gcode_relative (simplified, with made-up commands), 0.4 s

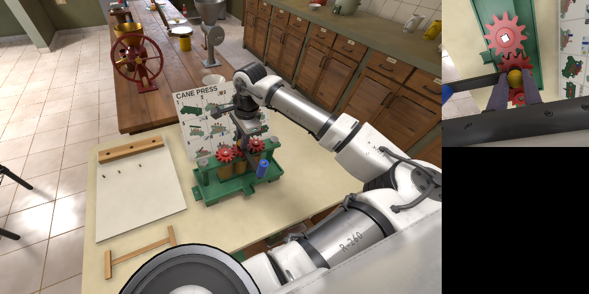R 612 -251 227, 2 0 -100, 100 1 2, 22. Base. Head -22 49. Camera 240 -28 686, 61 -25 -75, -37 -93 0

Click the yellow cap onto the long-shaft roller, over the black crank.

G91 G1 X-0.5 Y0.4 Z9.3 A0.0 B0.0 C0.0 S0.2
